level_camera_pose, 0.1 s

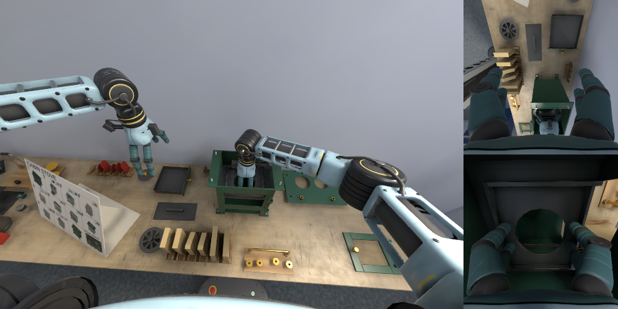R 54 594 355, 1 100 0, -6 0 -100, 87, tips 19 -53 132, 19 51 133, -19 51 133, -19 -53 132. L -244 402 334, 0 100 0, 6 0 100, 112, tips 19 66 131, 19 -66 131, -19 -66 131, -19 66 131. Base. Camera 788, 0 77 64, 100 0 0
R513648339501600500494500400087t500500500i500500500m500500500r500500500 L439601334500600500506500600112t500500500i500500500m500500500r500500500 B500500500

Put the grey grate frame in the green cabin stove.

R514660339501600500494500400112t501464483i500547475m500547475r500455475 L439601333
